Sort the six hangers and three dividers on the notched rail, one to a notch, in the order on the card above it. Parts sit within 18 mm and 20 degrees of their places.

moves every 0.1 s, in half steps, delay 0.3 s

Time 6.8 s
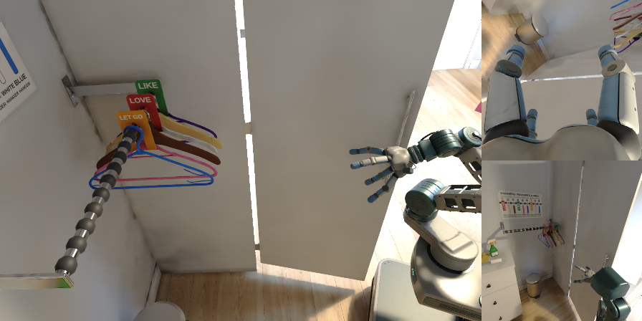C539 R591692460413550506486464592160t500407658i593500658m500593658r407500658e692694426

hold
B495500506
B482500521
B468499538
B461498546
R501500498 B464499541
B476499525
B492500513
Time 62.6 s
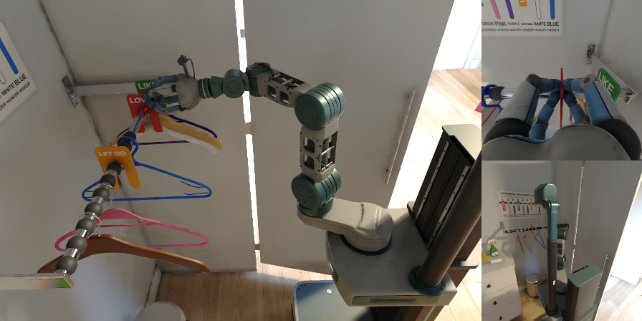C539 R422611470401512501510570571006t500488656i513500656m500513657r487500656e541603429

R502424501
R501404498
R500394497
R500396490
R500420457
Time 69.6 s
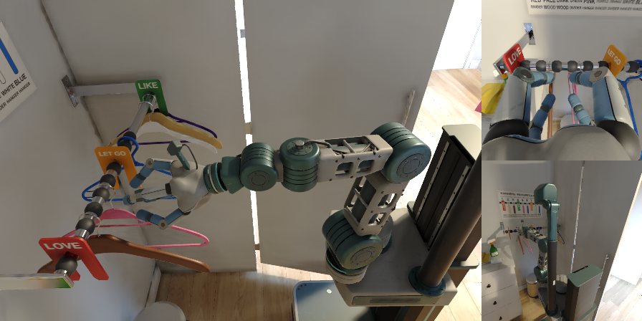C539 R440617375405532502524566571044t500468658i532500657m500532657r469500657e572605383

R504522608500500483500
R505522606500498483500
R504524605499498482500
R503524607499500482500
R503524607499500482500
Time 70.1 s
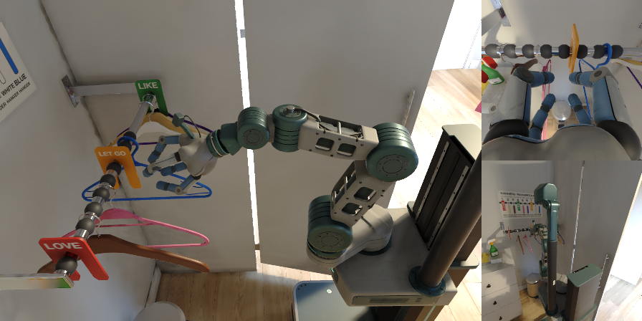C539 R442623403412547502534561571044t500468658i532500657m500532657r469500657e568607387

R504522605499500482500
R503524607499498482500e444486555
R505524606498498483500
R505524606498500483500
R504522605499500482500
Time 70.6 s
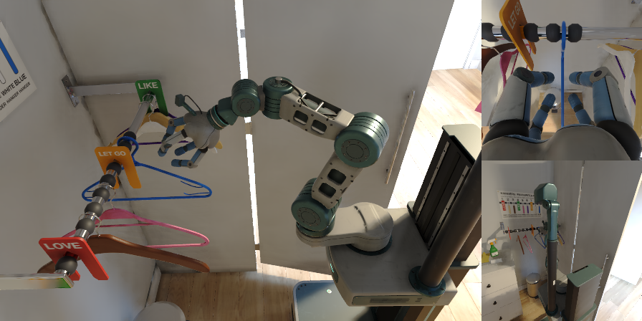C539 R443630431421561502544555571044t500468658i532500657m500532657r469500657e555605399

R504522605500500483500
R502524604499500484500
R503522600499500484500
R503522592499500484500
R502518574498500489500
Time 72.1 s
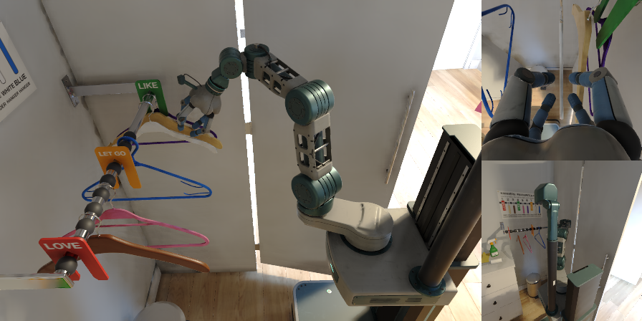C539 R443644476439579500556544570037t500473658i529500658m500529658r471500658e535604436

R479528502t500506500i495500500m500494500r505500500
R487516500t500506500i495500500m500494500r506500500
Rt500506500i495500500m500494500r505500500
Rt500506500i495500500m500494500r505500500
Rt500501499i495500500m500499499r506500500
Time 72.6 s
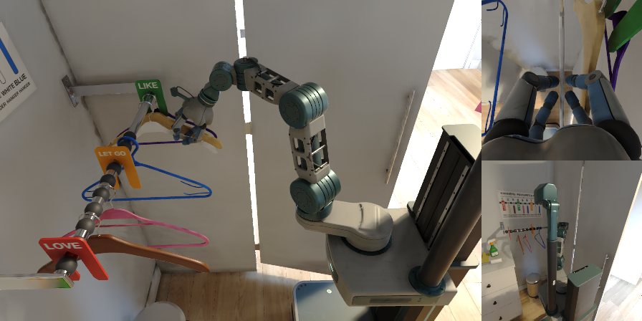C539 R437652476438579501557544570020t500482658i522500658m500521658r479500658e532604434

Ri499500500r506500500
Rt500507497i494500497m500491496r506500497
Rt500514494i483500491m500479490r515500491
Rt500520489i473500483m500470482r524500483
Rt500521488i471500481m500469480r527500482
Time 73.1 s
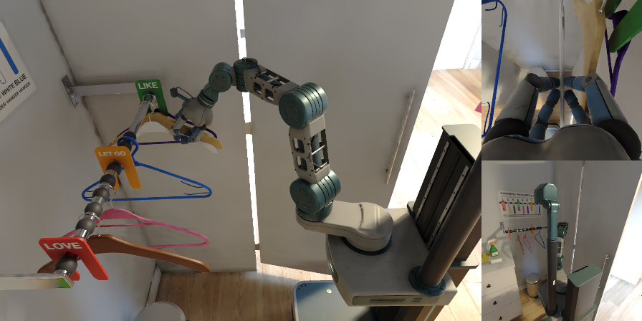C539 R437652476438579501557544570015t500485658i518500658m500519658r485500658e532604434

hold
Ri472500482m500470481r525500483
Rt500519489
R501498498
R504486488
R508472479
R517464470
R527464468
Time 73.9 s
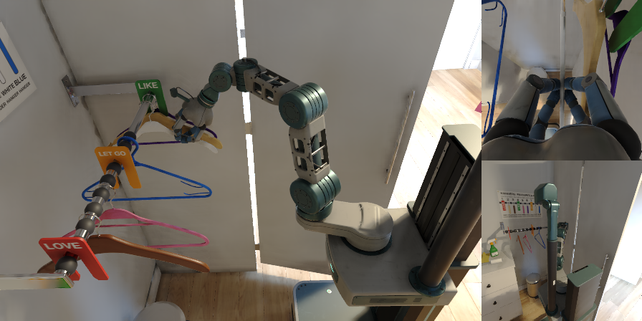C539 R437651476438579501557544570010t500487657i516500657m500516657r486500656e532604433

R538466463
R547468458
R560468453
R571466448
R579464441498504499500e548506449
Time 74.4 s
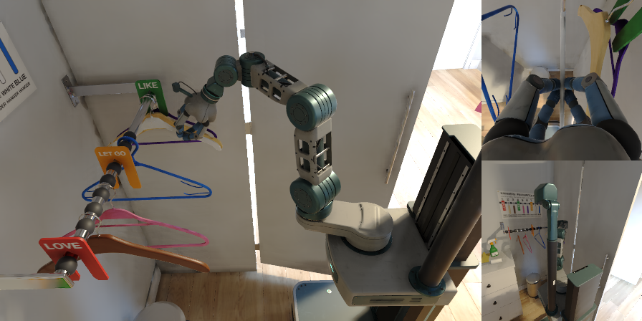C539 R444642467438578501557544570010t500487657i516500657m500516657r486500656e539603426

R582462437498508499500
R583462435498510499500
R581462441498510499500e567518490
R564470458498506499500m501470481e562516517
R545476474498502499500m501470481e563512539
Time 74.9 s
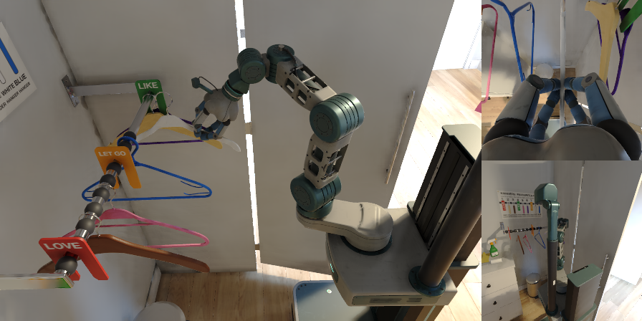C539 R464633452438578504559544568010t500487657i516500657m500516657r486500656e553605412

R532482481498502499500m501470481e568510553
R533482482m502470481e566510549
R537482480500502500500m502470481e559510541
R550472473m502470481e564514548
R568462466500502500500m502470481e568518556
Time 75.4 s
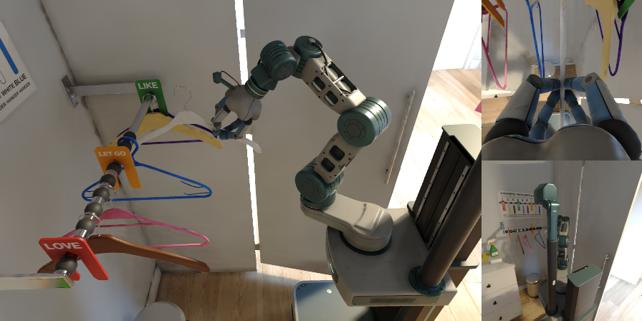C539 R478626443438578507563544564010t500487657i516500657m500516657r486500656e571609420

R583452459499502502500m502470481e558524549
R586450452499504502500m502470481e537528528
R575458436500496500500m502470481e513530502
R559468421501486498500m502470481e496526485
R518492419501482498500t501519489m502470481e487516468
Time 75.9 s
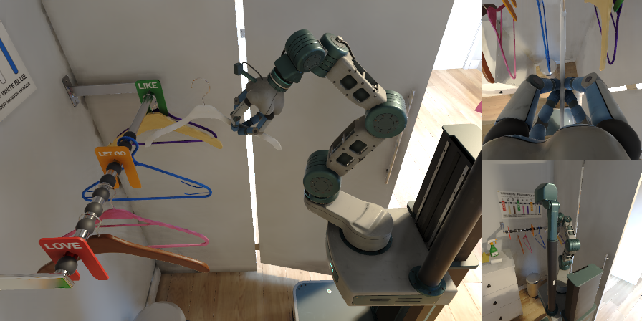C539 R495616434438578508564545563010t500487657i516500657m500516657r486500656e586614431

R464520431501482498500t501519489m502470481e485506454
R424540455501488498500t501519489m502470481e485498446
R406548482500494500500t501519489m502470481e482490447
R401550499t501519489i471500481m502470481
R400552503500500500500t501519489m502470481
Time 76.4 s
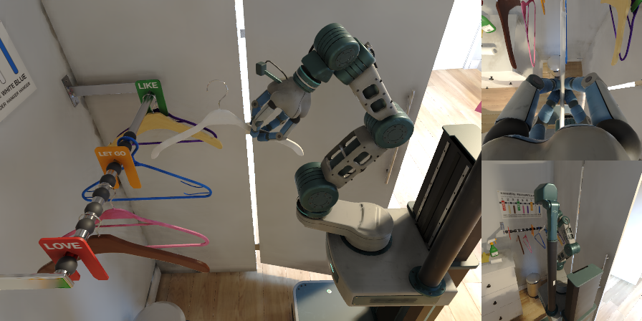C539 R499614416437578501557544570010t500487657i516500657m500516657r486500656e584618423

R398552503t501519489m502470481
R397552501t501519489m503470481
R402550501t501519489m503470481
R404548501t501519489m503470481
R419540502t501519489m503470481
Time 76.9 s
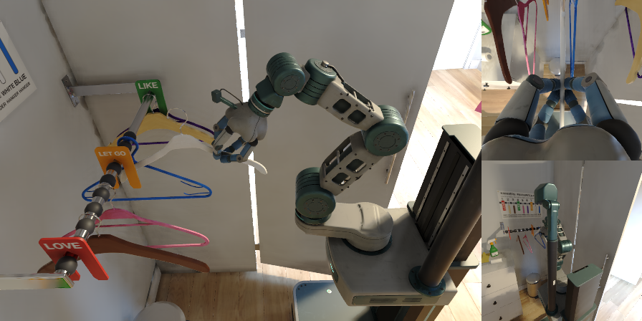C539 R473628415439579501557543570010t500487657i516500657m500516657r486500656e573611410

R440530500502500501500t501519489m503470481
R464516501t501519489m503470481
Rt501519489m503470481
Rt501519489m503470481
Rt501519489m503470481
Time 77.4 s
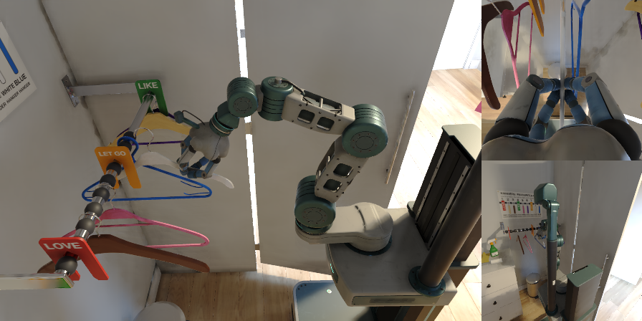C539 R452638416439579501557543570010t500487657i516500657m500516657r486500656e560606405

Rt501519489m503470481
R487506500500500503500t501519489m503470481
R468514499499500504500t501519490m503470482
R456522499499498504500t501519490m503470482
R452528501t501519489m503470481
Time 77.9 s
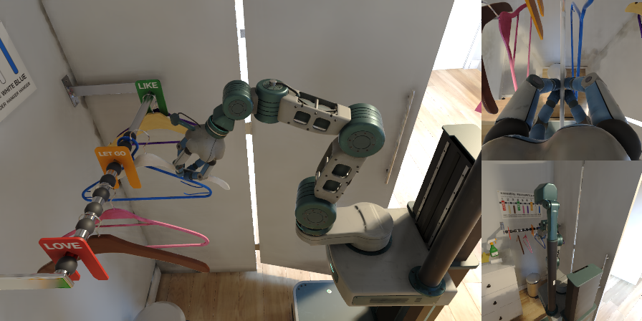C539 R451639416438579501556543570010t500487657i516500657m500516657r486500656e560606405

R457532500500500503500t501519489m503470481
R466534499t501519489m503470481
R476532499t501519489m503470481r525501484
R484530501t501519489m503470481r525501484
R492522501t501519489m503470481
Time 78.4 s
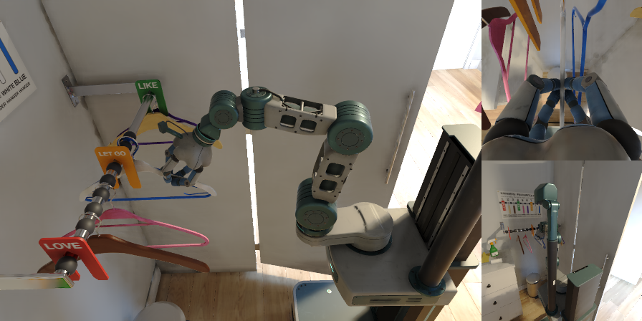C539 R440646416437577500555545571010t500487657i516500657m500516657r486500656e552604406

Rt501519489m503470481
Rt501519489i470501480m503470481
Rt501519489m503470481
Rt501518490i472501482m503471482r523501485
Rt500509496i486500493m502485493r512500494
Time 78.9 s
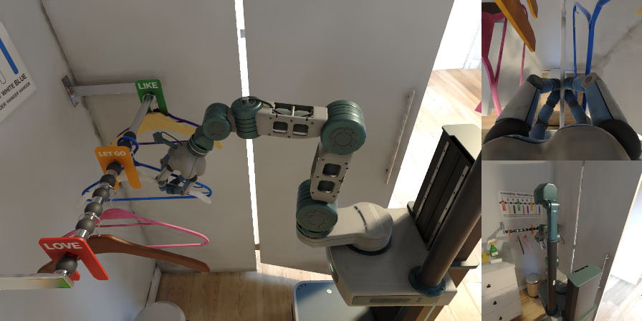C539 R437651416436577500555545571010t500487657i516500657m500516657r486500656e550603406

R502502501t500499500i501500500m500501500r499500500
Rt500498500i502500500m500502500r498500500
R500502500t500496499i504500499m500504499r496500499
R500502500t500487499i511500499m500511499r488500499
Rt500478499i521500499m500520499r478500500
R510492500t500484500i515500500m500514500r483500501
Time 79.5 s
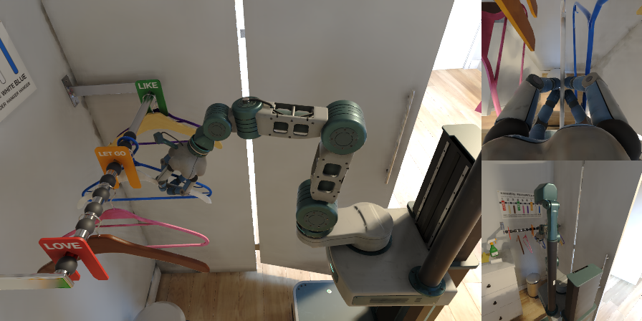C539 R437651416436577500555545571015t500485658i519500658m500518658r484500657e550603406

R523474500t500493501i506500501m500507501r492500501
R538454503i499500501m500500501
R547440508t500501500m500499500r501500500
R539448532
R525470566
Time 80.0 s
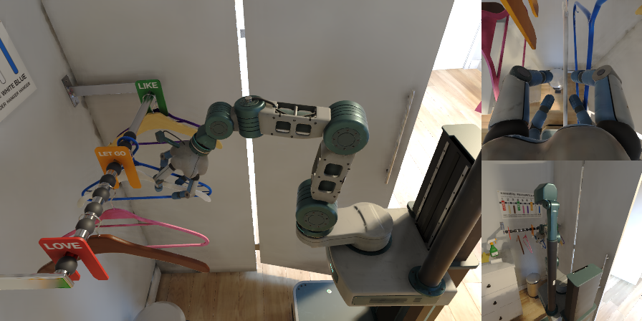C539 R440648416436577500555545571051t500465658i536500657m500535658r465500657e554604405

R509490594
R503500607
R501504608
R500506607
R499506609
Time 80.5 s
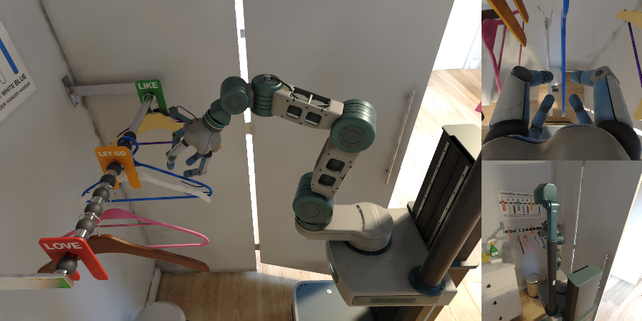C539 R447639431436577501555545571049t500466657i534500658m500534657r466500657e555604413

R499508609
R500508610
R499506609
R498506606
R499506602
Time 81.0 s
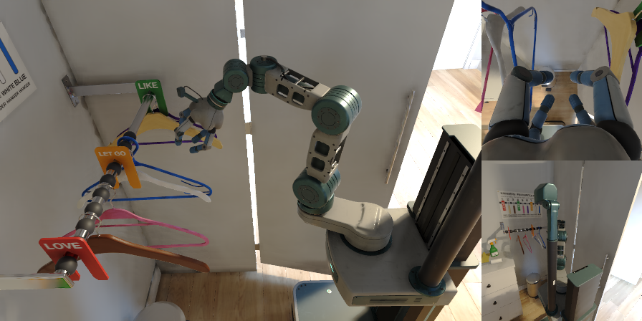C539 R448641460436577500555545571049t500466657i534500658m500534657r466500657e548603429

R499504584
R501504563499502502500
R501502536
R500500513
hold
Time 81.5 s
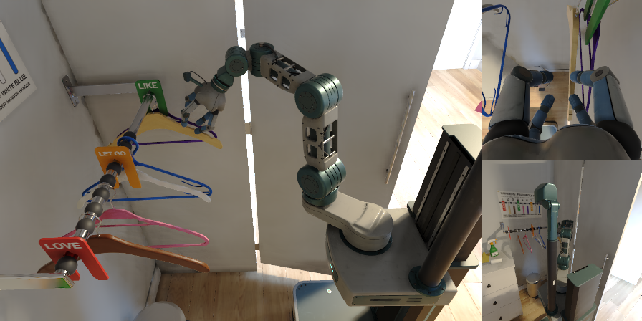C539 R448642485436577500555545571049t500466657i534500658m500534657r466500657e542604447

hold
hold
R497502500t500501500i498500500m500499500
R487514500t500504500i495500500m500495500r505500500
R477528500t500504500i495500500
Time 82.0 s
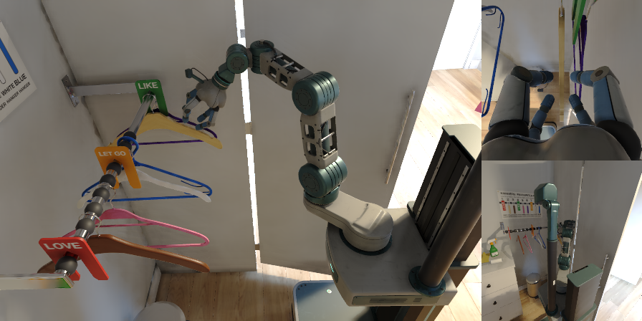C539 R448642488436577500555546570049t500466657i534500658m500534657r466500657e542604448

R471536498t500504500i495500500m500495500
R471536498t500504500i495500500m500495500r505500500
R473530500t500504500i495500500m500495500
R477526500t500504500i495500500m500495500r505500500
R486516499t500504500i495500500m500495500r505500500
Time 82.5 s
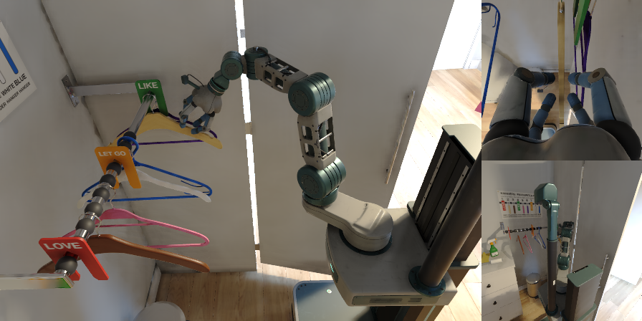C539 R442649488436577500555546570038t500471657i528500658m500528657r471500657e538604448

Rt500504500i495500500m500495500r505500500
Rt500504500i495500500m500495500r505500500
Rt500505500i495500500m500495500r505500500
Rt500505500i494500500m500495500r505500500
Rt500501500i498500499m500498499r501500499
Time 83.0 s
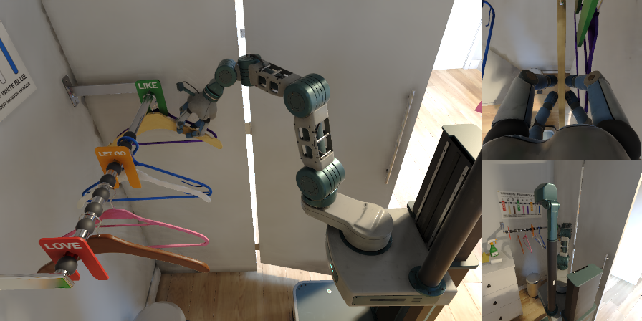C539 R439653488436577500555546570024t500478657i521500658m500521658r478500657e536605448

Rt500507496i487500493m500487493r513500494
Rt500515491i475500485m500475485r524500486
Rt500520488i469500479m500469480r531500480
hold
Rt500518490m500471481
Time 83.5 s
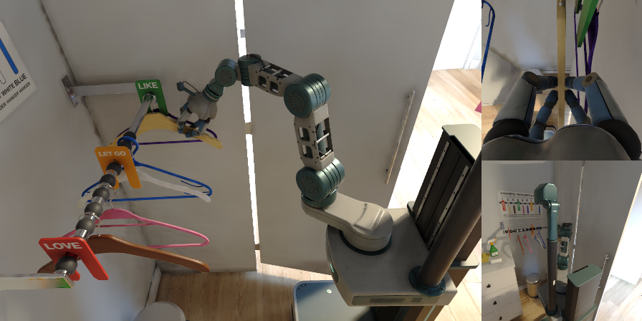C539 R439653488436577500555546570016t500481656i517500657m500517657r481500657e536605447

hold
Ri471500481
Re508500503
Re515500514
Re520500520
Re523500522
Re522500524
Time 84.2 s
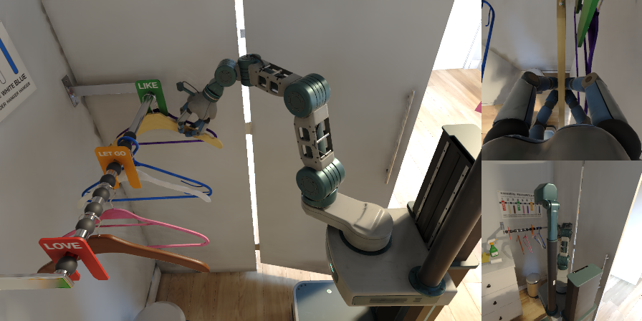C539 R439653488436577501555545570015t500482656i516500657m500516656r482500656e537605449

Re520502523
Re519502524
Re519504524
Re518506523
Re516506522
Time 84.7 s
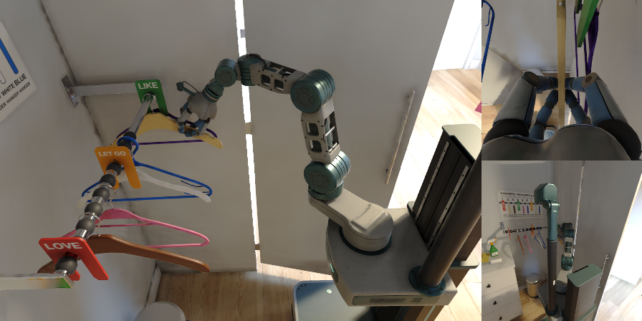C539 R439653488436577501555545570015t500482656i516500657m500516656r482500656e542605455

Re513508522
Re513508520
Re511510518
Re511512518
R502490494
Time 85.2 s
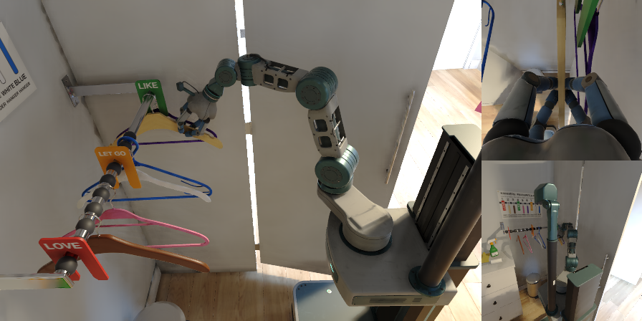C539 R439653488436577501555545570015t500482656i516500657m500516656r482500656e546607461

R508478483
R514468471
R522462467
R534462465
R543466460
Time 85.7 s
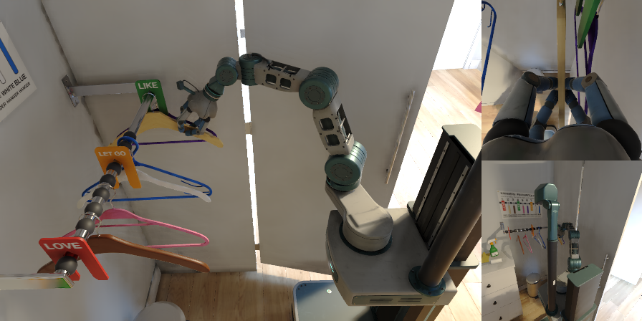C539 R440650486436577501555545570015t500482656i516500657m500516656r482500656e549607462

R556468452
R568468446500502500500
R575468436500504500500
R577466427500506500500
R575464423500508500500
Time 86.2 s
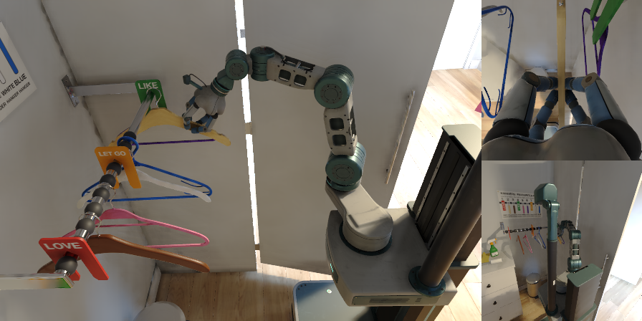C539 R451641475436577501555545570015t500482656i516500657m500516656r482500656e563603455

R575464423500508500500e574512491
R566470435500506500500
R549478454500506500500
R534482468
R529484472501504498500e477522510
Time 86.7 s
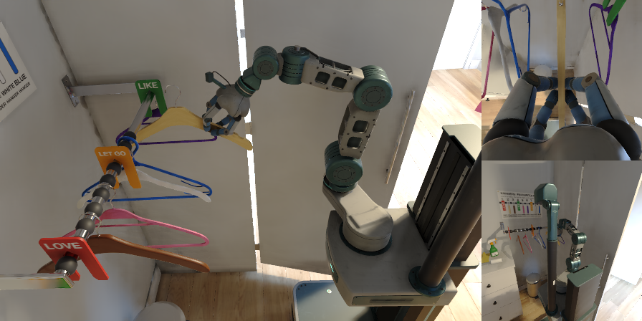C539 R471632456435576505559546567015t500482656i516500657m500516656r482500656e583605450

R530482473501504498500e451526496
R534484471e442524457
R538484469e451516416
R545480466502504497500e468508386
R547478468e488498369
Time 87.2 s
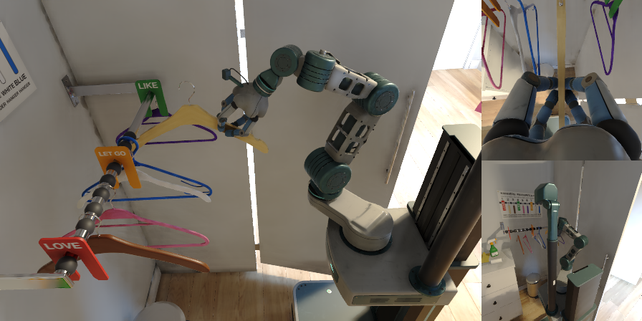C539 R481626448434575507560547564015t500482656i516500657m500516656r482500656e579612449

R544476468501504498500e500494360
R543474470e501496361
R544474471e501498371
R547472468501502498500e501504381
R558468453e503514382
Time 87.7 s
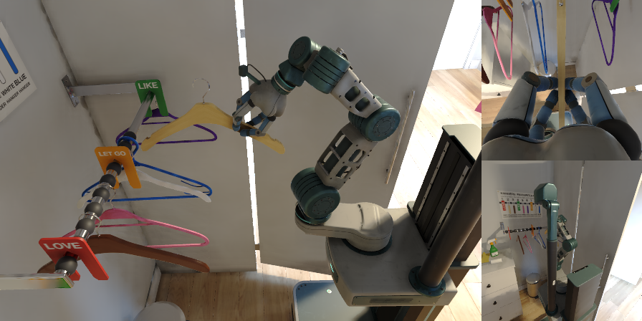C539 R493621439435575508562547563015t500482656i516500657m500516656r482500656e576613418

R562466434e503518392
R551472418500490500500e507516423
R534482411500478500500
R516492402497470500500t500517491i471500480
R503496392497470500500
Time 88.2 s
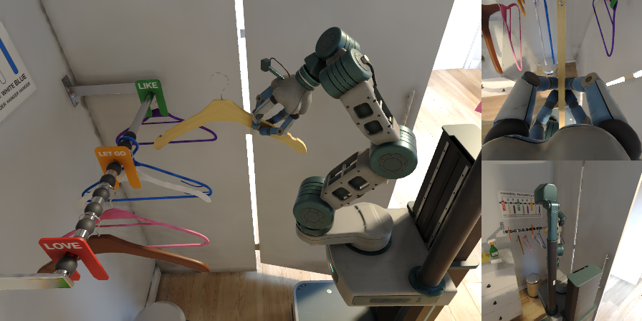C539 R508613426435575509562546563015t500482656i516500657m500516656r482500656e578617390

R495498386500470500500
R491498386500470500500
R485498389499470502500
R479500394499472502500
R467510400499482502500
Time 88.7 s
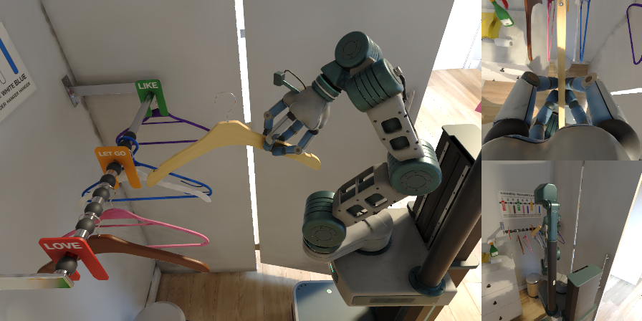C539 R510612398435576492545546577015t500482656i516500657m500516656r482500656e587616384

R454520411499496502500
R442530417499510502500
R434538418499522502500
R427542421500526503500
R423542425500526503500
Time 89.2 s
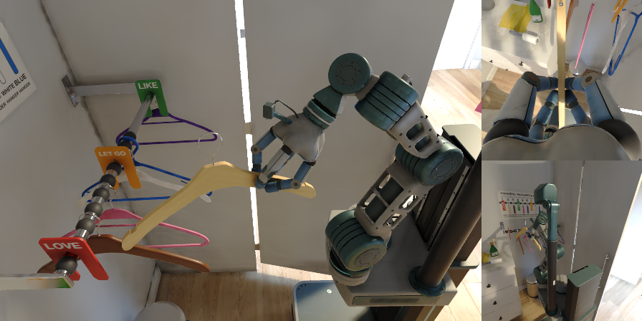C539 R501615372438576483534546582015t500482656i516500657m500516656r482500656e589610387

R418542429500526503500
R415540437499524502500
R408542459499514502500e437492471
R400546487e442496494
R399546505499500502500
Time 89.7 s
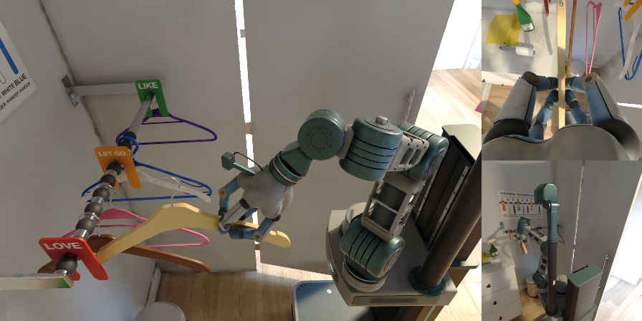C539 R481626353436577498552545573015t500482656i516500657m500516656r482500656e574603378

R406540505
R426530502
R449522502
R473510502499500502500
hold
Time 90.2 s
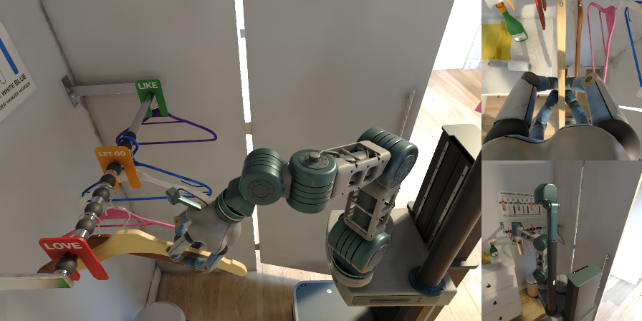C539 R457638349436577501555545570015t500482656i516500657m500516656r482500656e559603377

R497498500
hold
hold
R496500502
R480508503
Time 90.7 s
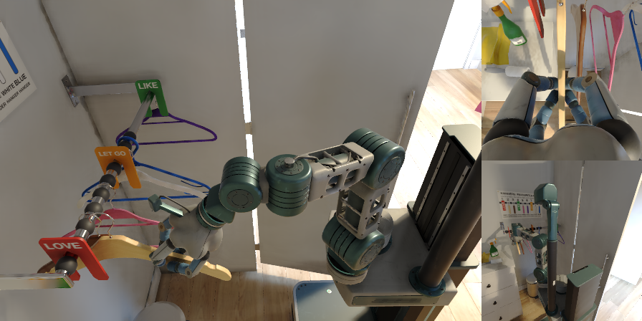C539 R452640349436577501555545570015t500482656i516500656m500516656r482500656e557603377

R462516501
R452524501
R453528500500500500500
R462530501
R470532500
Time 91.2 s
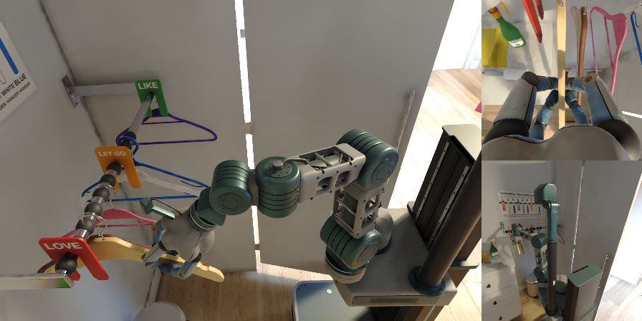C539 R445643350436577501555545570015t500482656i516500656m500516656r482500656e551603376

R480532500
R489528502
R494516501
hold
hold
